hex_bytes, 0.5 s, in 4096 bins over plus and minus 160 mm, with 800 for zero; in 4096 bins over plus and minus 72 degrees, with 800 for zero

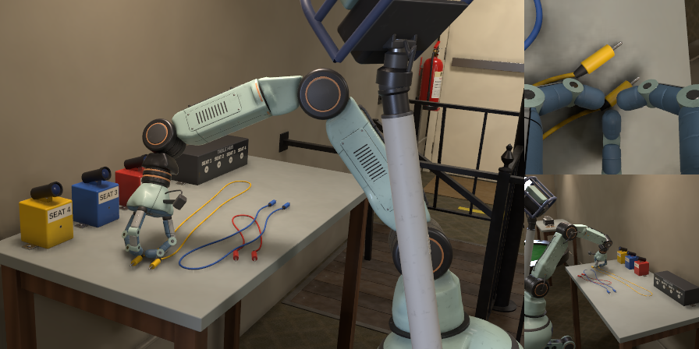R -221 505 1119, -12 87 -48, -94 -25 -22, 14, tips 0 -16 131, 12 7 130, -13 7 130. Base. Camera 1336, 1 27 96, 100 -5 0

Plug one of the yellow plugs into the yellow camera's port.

7D97EC855800800800D6A8007AA83B86F83584078E846847800800800
